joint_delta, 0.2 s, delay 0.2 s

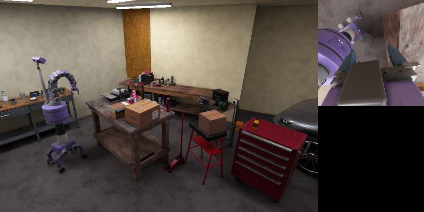R joints -4 2 15 32 -38 18 -48, 377 -5 272, 0 1 -100, 96 -28 0, 94. Torso joints 192. Base. Camera -1265 -2915 1391, 75 53 -40, 58 -82 0

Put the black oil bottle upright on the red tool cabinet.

R501500500500500500500500 B547614503
